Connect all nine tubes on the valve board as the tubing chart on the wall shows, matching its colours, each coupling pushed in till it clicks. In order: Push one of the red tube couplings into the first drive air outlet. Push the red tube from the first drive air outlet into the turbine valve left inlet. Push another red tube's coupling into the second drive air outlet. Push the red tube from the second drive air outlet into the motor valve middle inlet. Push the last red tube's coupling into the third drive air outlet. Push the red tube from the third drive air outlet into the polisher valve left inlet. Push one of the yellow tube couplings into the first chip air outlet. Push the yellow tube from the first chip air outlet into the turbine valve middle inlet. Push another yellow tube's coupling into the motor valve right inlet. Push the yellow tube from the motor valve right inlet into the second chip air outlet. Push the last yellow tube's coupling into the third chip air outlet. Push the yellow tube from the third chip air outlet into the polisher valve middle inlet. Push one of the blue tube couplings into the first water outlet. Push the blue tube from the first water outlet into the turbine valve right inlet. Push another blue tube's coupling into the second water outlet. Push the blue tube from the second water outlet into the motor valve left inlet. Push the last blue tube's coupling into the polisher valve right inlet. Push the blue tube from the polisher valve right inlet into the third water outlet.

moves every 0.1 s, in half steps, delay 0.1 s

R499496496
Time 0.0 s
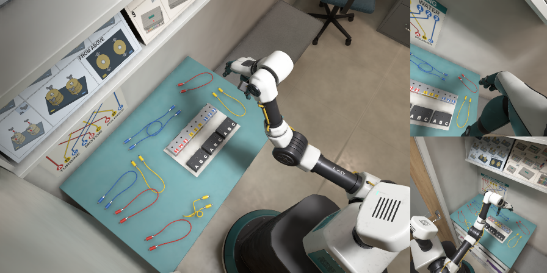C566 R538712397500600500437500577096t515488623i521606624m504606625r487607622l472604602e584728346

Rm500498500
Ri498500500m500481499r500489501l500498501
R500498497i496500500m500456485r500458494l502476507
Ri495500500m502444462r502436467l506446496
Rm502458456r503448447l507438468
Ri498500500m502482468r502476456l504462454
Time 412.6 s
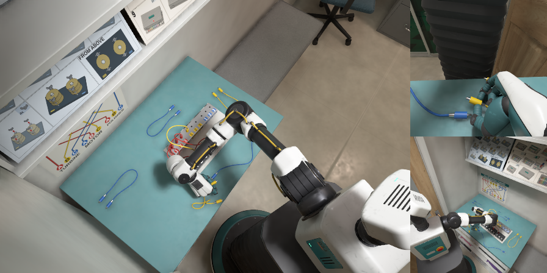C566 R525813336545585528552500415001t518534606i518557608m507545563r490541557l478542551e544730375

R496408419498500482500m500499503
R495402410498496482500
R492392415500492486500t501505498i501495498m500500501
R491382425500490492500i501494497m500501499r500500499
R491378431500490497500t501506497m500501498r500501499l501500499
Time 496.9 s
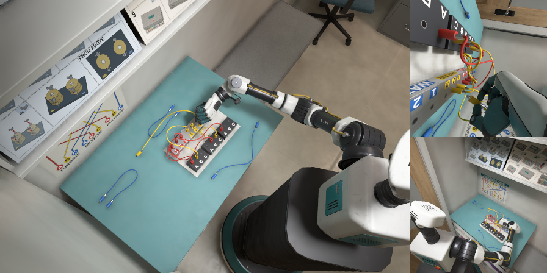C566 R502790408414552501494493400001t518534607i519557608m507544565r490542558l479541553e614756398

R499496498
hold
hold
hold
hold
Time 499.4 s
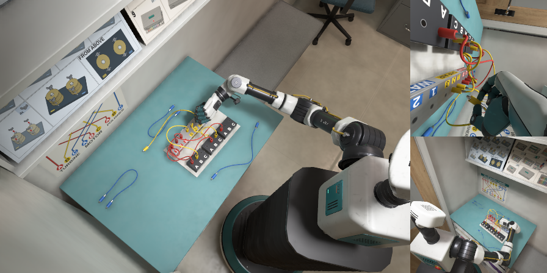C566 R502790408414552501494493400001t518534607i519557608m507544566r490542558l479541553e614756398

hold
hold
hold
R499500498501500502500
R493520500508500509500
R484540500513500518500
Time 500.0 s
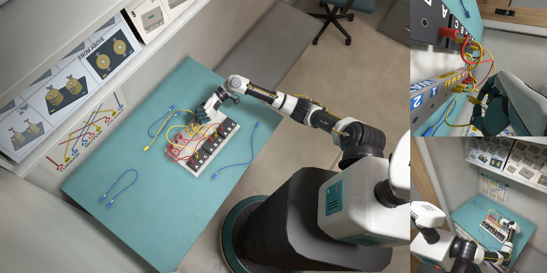C566 R502791408414551502494493400001t518534607i519557608m507544566r490542558l479541553e614756398

R486542499511500514500
R495530499
R501518497
R501512497
R501504497
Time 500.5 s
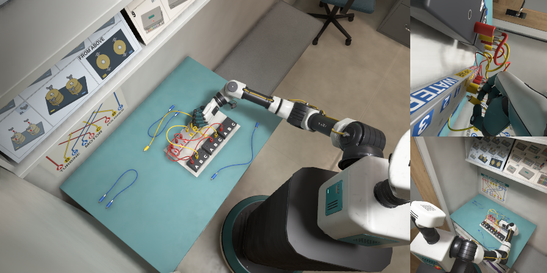C566 R499799408410544504495499400001t518534607i519557608m507544566r490542558l479541553e611759394

hold
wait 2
R502500499
R502502499
R502504496
R502502496
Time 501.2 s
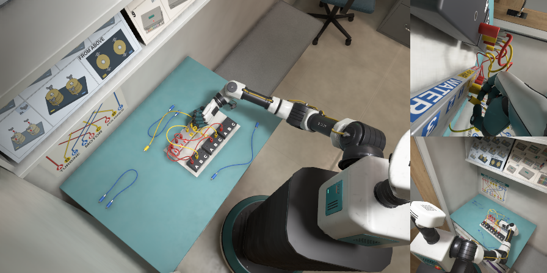C566 R499800409410544504495499400001t518534607i519557608m507544566r490542558l479541553e610759393

R505502497
R508500498
R512500497
R514498496i500496498m500500501r500500501l500500501
R512498497t501504498m500501500
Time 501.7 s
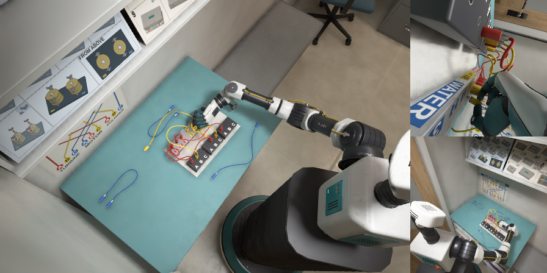C566 R500801408410544504495499400001t517534607i519557608m507544566r490542558l479541553e611759393

R511500498t501505498i501495498m500501499r500500499l500501500
Rt501506497i501494497m500501498r500501498l500501498
Rm500500498
Rt501507497i501493496m500500498r500501498
Rl500500499
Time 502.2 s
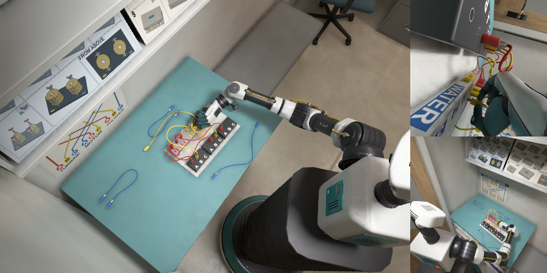C566 R502802408410544504495499400001t517534606i518557608m507545564r490543557l478541552e613759394

Rm500500499
R503498498t502513493i503487492m500500501r500499500l501500500
Rt504521487i505480486r500499501l501500501
R503500498t504526482i506476481
Rm500500499r500501500
R502504499r500501499l500500499
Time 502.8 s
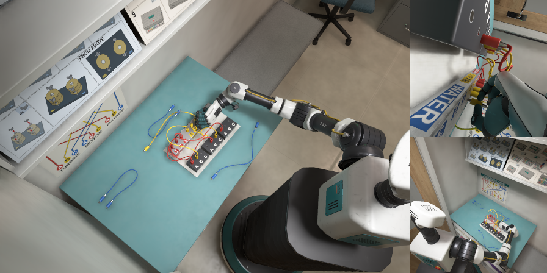C566 R503802408410544504495499400001t517535607i518557609m507545564r490542557l479541552e614759394

R502510499t504526481
R503514501
R502518503
R502520503500500500500
R505520504
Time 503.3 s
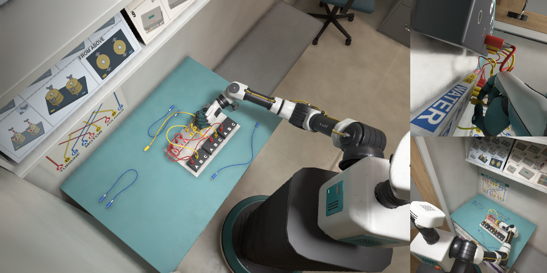C566 R502803408410544504495499400000t516536606i518557609m507545563r490543556l478541551e612759394

R508520505i507474480r499500499
R508520505
R505520504
R499512503
R498512501
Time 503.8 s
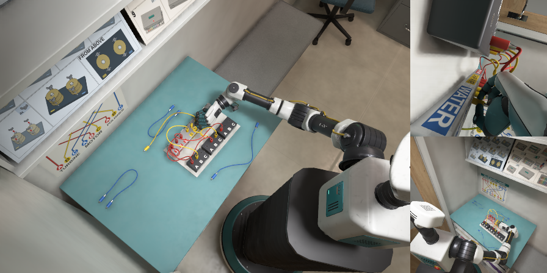C566 R503804409410543504495498400000t515537606i518558609m507545563r490543556l478541551e611759393

hold
R501512502
hold
hold
R501504502t506522485i506476481r500500501l500500501
R501498502t504511494i503488490m500499504r500499504l501499503
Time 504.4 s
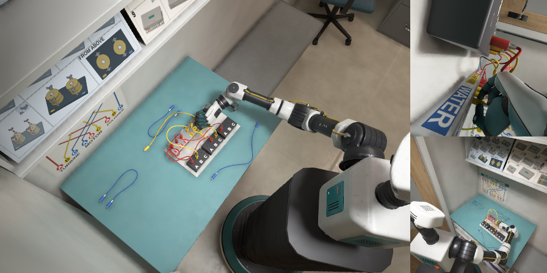C566 R502804409410543504495498400000t515537606i518558609m507545563r490543556l478541551e611759393

R501496502t503496500i500503497m500500506r501498508l501498507
R504492502t502490502i499509499m500498508r500499506l500499505
R521482499t502488503i499510499m500500507r500499503l500499503
R541468498t500491502i499509500r500500502l500500502
R570456495t500497499i500503500m500501503r500500502
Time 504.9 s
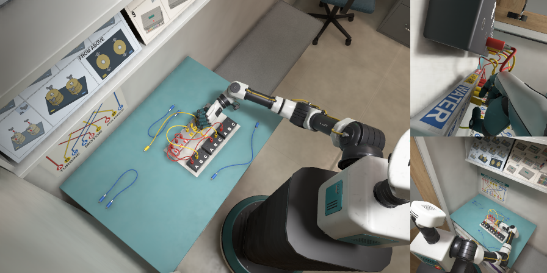C566 R505803409410544505494499400013t518527608i517567608m507543572r490541563l478540557e614759394

R587444494t500501498r500500502
R586428499499500498500t500501499i500499500l501500501
R570414511497500495500i500499500r500499501
R532400530493504485500
R496390547489510478500
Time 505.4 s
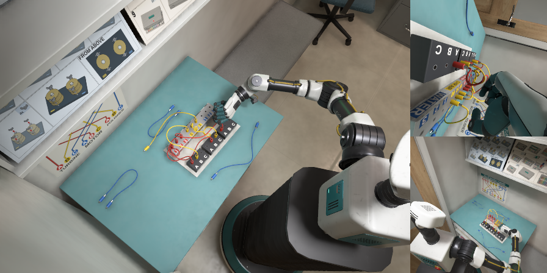C566 R523787411412547505493498400014t517526606i517568608m507544574r490540565l479539559e638743410

R466382549485516476500
R455378537480522475500
R452376517474530476500
R453374500470536478500
R458378488468538482500
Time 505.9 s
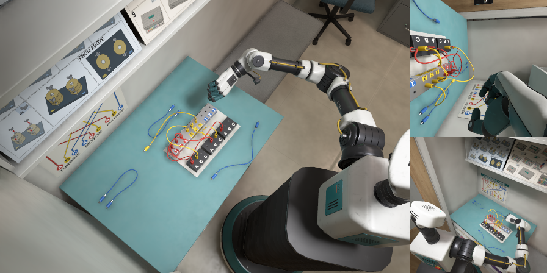C566 R515758420425565510474485405014t517526606i517567608m507544574r490540566l479539559e633728418

R462388481467538485500
R472408482471534487500
R481428484478528490500
R489456490485516495500
R496480493
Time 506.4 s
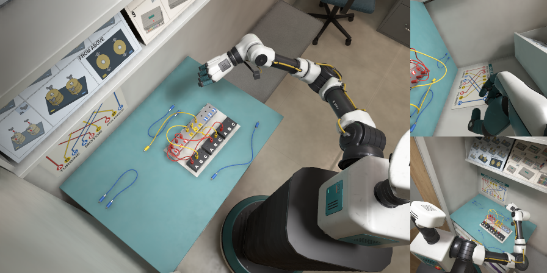C566 R508736417437577513446469421014t517526606i517567608m507544574r490540566l479539559e625729418

R500494496498502501500
hold
R501498497
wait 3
R498498497
hold
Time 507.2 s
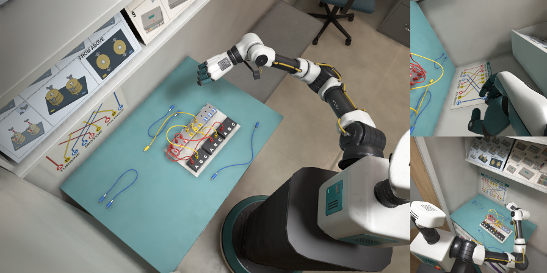C566 R508735417437577513445468423014t517526606i517567608m507544574r490540566l479539559e624729418

hold
hold
B500501499
B503509491
B507523476
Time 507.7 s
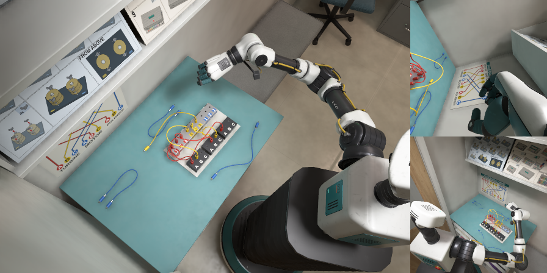C566 R508735417437577513445468423014t517526606i517567608m507544574r490540566l479539559e624729417

B512536461
B515544453
B516546452
B514541458
B510530469
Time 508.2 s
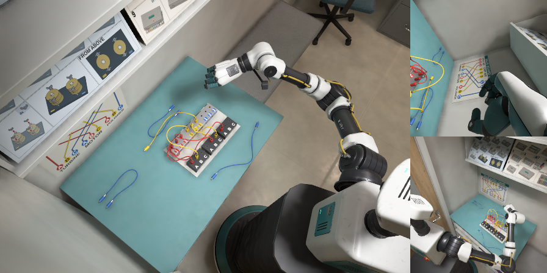C566 R516734412440577523434468432014t517526606i517567608m507544574r490540566l479539559e630730399

B505513485
hold
hold
hold
hold
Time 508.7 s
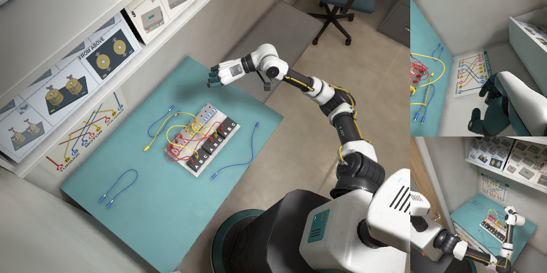C566 R519736416441577524431467435014t517526606i517567608m507544574r490540566l479539559e633729391

hold
hold
hold
hold
hold
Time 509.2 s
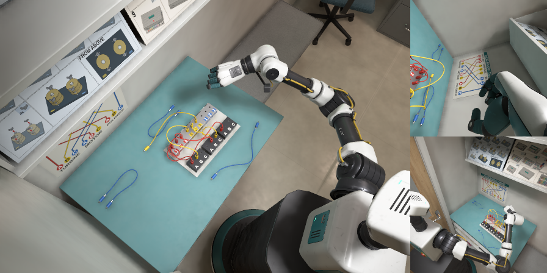C566 R518735413441577525431468435014t517526606i517567608m507544574r490540566l479539559e632729391

hold
hold
R497502494e501504501
R499516496e501518501
R500536497e503534503
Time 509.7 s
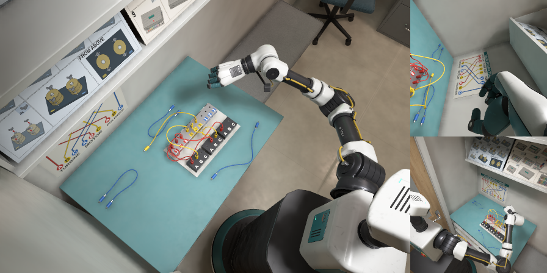C566 R518736414441577525431468435014t517526606i517567608m507544574r490540566l479539559e632729391

R500550500e504546502
R499556499e504546502
R500550497e504540502
R499544496e506536503
R499540496e504534504
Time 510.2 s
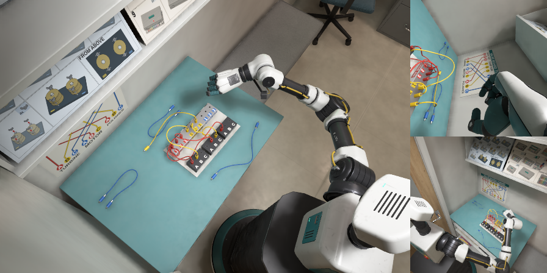C566 R519749414441577525431468435014t517526606i517567608m507544574r490540566l479539559e633740391

R499538496e504532504
R500536497e505530506
R501538499e507530507
R500534497e508526509
R500520497e507516507
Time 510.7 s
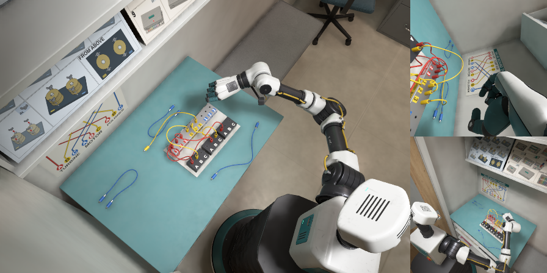C566 R518760414441577525431468435014t517526606i517567608m507544574r490540566l479539559e634749392

hold
hold
hold
hold
R500500497
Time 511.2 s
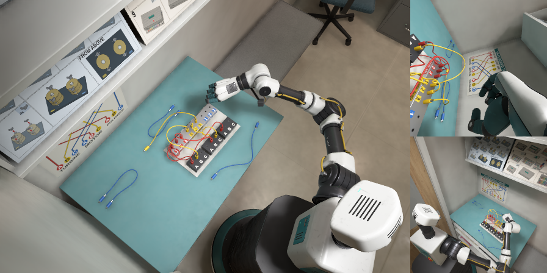C566 R518761414441577525431468435014t517526606i517567608m507544574r490540566l479539559e635751393

hold
R484500501490508504500
R462504506473518509500
R435510509457528512500
R416512509449532512500
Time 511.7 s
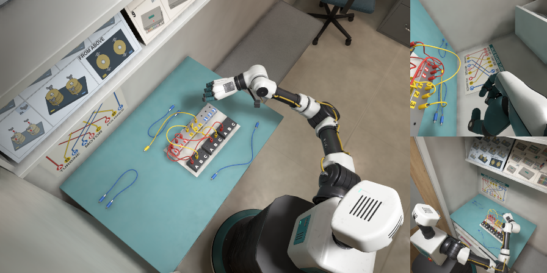C566 R514762415440577520428458445014t517526606i517567608m507544574r490540566l479539559e631756392

R403516507444534511500
R398518504440536506500
R395522499439536499500
R391526491441536492500
R392534480444536486500
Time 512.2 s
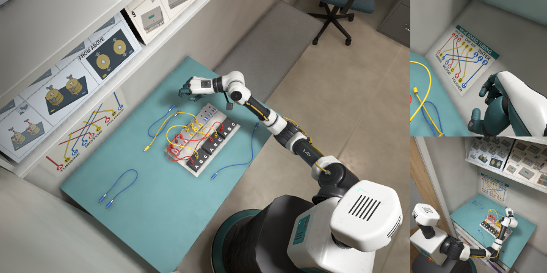C566 R489768416439579498421439495014t517526606i517567608m507544574r490540566l479539559e601776379

R394544470444536481500
R400556454444536475500
R409568443449534471500
R424582429455534468500
R441592421459534467500
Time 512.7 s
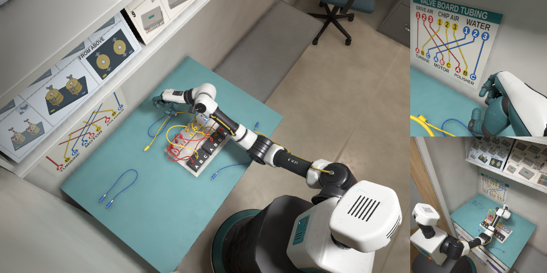C566 R465782405452584474417465543014t517526606i517567608m507544574r490540566l479539559e571775362

R459592421466530472500
R472586425473526476500
R483574434480522481500
R489556447486516485500
R496534466492510491500
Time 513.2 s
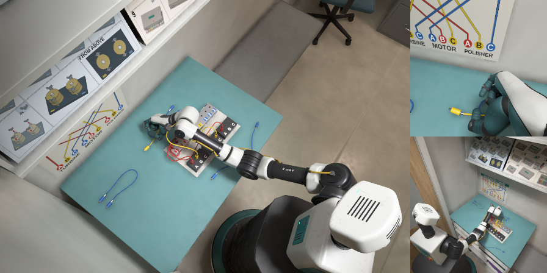C566 R456804387463585462425496566014t517526606i517567608m507544574r490540566l479539559e560775346

hold
R500500494
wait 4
R503496497
hold
R503496497
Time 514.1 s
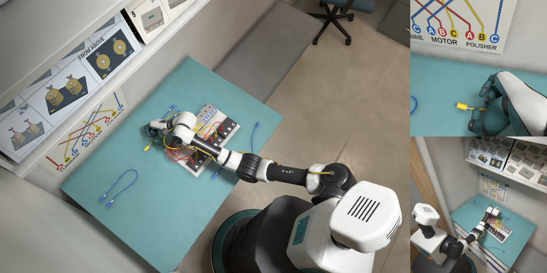C566 R456807384464585461427500568014t517526606i517567608m507544574r490540566l479539559e559775343

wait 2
R485516481501496499500
R469536466501490499500
R467546465
R480542475
R493530487
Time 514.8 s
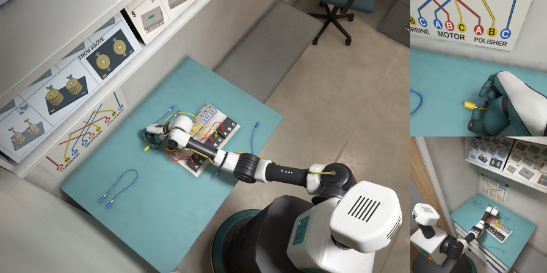C566 R451813379466585460424500565014t517526606i517567608m507544574r490540566l479539559e555772341

R499516496
R501508499
R503506497l500500501
R502504496
hold
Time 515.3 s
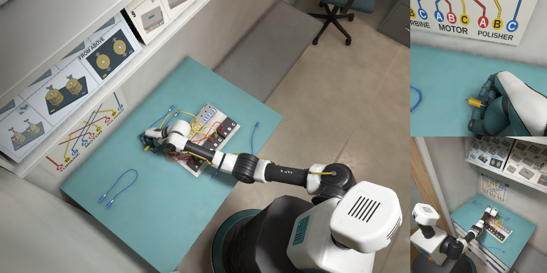C566 R450818378466585460424500565014t517527606i517567608m507544574r490540566l479539559e554770341

Rl500500501
hold
hold
hold
R503500497
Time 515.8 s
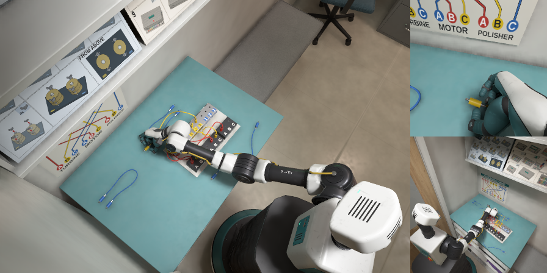C566 R450818378466585461424500565014t517527606i517567608m507544574r490540566l479539560e554770341

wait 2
Rt500505500i500495500
hold
Ri500495500
Rt500502500i501495500
Ri501495500
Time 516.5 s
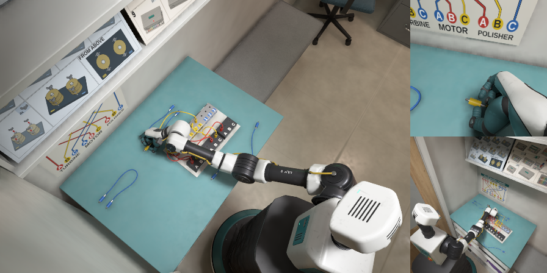C566 R450818378466585461424500565007t517531606i518562608m507544574r490540566l479539560e554770341

Rt500502500i501495500
Rt500503500i500495500
Rt500504500i500495500
Rt500501499i500498499l500500499
Rt501504497i501495497m500500498r500501498l500500498
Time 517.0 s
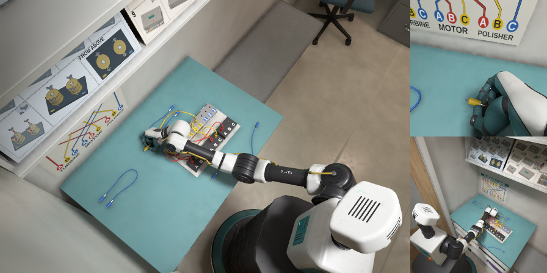C566 R450818378466585460424500565002t517533607i518557609m507544574r490540566l479539560e554770341

Rt501507496i502493496m500500497r500500497l500500497
R503500494m500500497r500500497
Rm500500497r500500497l501500497
Rm500500497r500500497
Rm500500497r500500497l501501498
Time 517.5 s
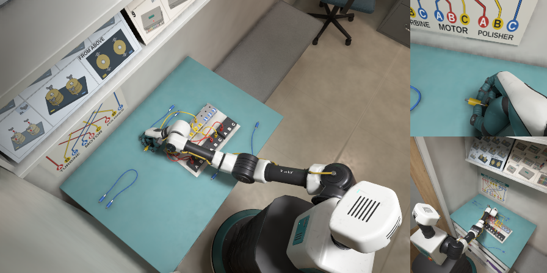C566 R450818378466585460424500565001t518534606i520556608m507544570r490540562l479539556e554770341

Ri500493496m500500497r500500497l500500498
hold
Rm500500497r500501497l500500498
hold
Rm500500497
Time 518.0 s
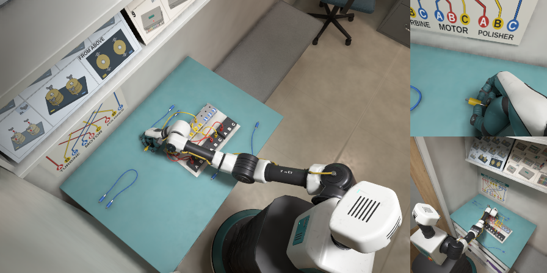C566 R450818378466585460424500565001t518534606i519556608m507544566r490540558l479540553e554770341

Rm500500497r499501499l500501499
R503490497
R503472497
R504446502501496501500m500501500r500501499l500501499
R507418510504490504500
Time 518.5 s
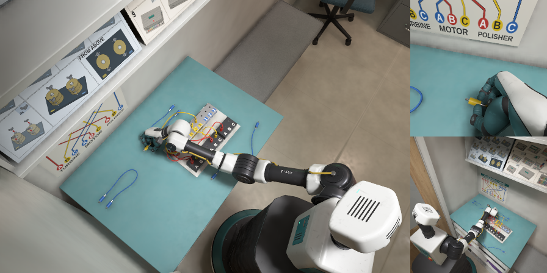C566 R450815378466585460424500565001t518534606i519556608m507544563r490541557l478541552e555771341

R513402526511480509500
R522392542521466516500
R533390551527454524500
R542394551533450530500
R548402549534450531500
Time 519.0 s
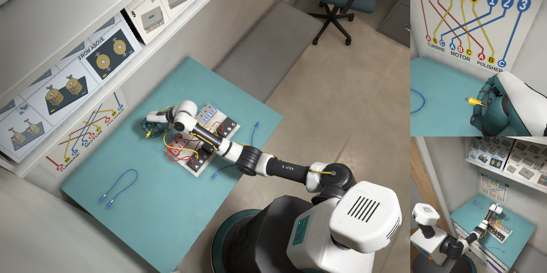C566 R455792387465587464411481542001t518534606i519556608m507545563r490542556l478542551e558770349

R556410546537450531500
R565418544537452531500
R578428543538452530500
R590440545538454530500
R603452547540454528500
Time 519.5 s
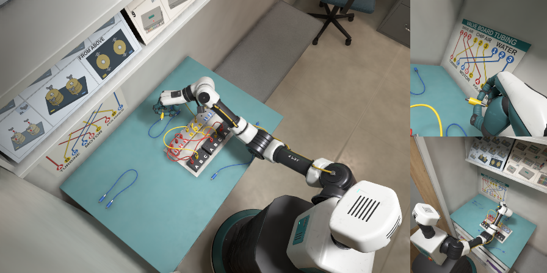C566 R470772399455586476413452493001t518534606i519556608m507545563r490542556l478542551e570769366

R613466546541454527500
R621478543543456526500
R627488540544456524500
R629498533546458523500
R626504525546458523500
